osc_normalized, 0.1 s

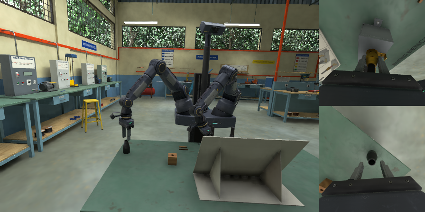R 418 -551 105, 0 0 -100, -74 -67 0, 50. L 416 -21 99, -6 48 -88, -99 -14 0, 34. Base. Camera 1428 -295 515, -98 -5 -19, -6 100 3

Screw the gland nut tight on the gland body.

[0.000, 0.000, 0.000, 0.000, 0.000, 0.000, 0.08, -0.003, -0.002, 0.000, 0.000, 0.000, -0.339, 1.00, 0.000, 0.000, 0.000]
